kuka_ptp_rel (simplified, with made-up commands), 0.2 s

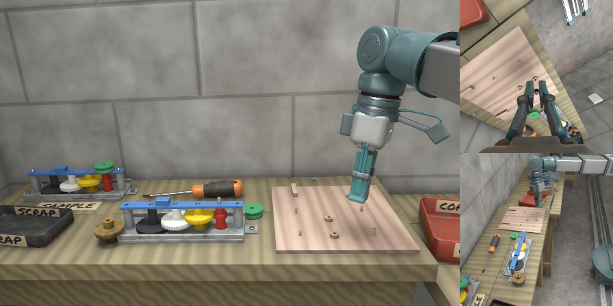R joints -20 96 119 119 10 -98 -39, 679 276 92, -9 15 -98, -87 47 15, 9. Torso joints 634. Base. Camera 104 440 381, 93 8 -35, 7 -100 -5

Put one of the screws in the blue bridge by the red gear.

PTP_REL {A1 0.40, A2 -0.44, A3 9.4, A4 9.3, A5 6.81, A6 -0.95, A7 14.00}
GRIP(6.7)
